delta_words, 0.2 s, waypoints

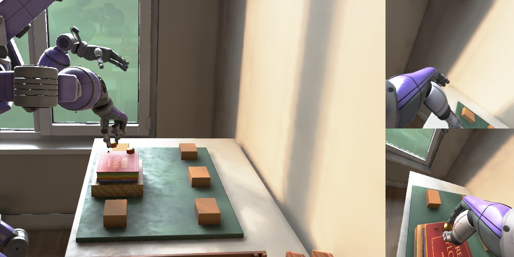R -236 493 1335, 0 100 0, 52 0 86, 10, tips 15 29 124, 16 63 125, 7 45 63, -11 43 56. L -300 315 1740, 62 45 -65, -72 0 -69, 96, tips 15 12 123, 21 -106 124, 4 -106 125, -13 -107 122. Base. Camera 625, 1 31 95, 100 -5 0

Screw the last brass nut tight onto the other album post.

R left 5 down 3 away 3 tipaway 0 close 10t502513496i502487496m500500500r500500500 L right 0 B500500500
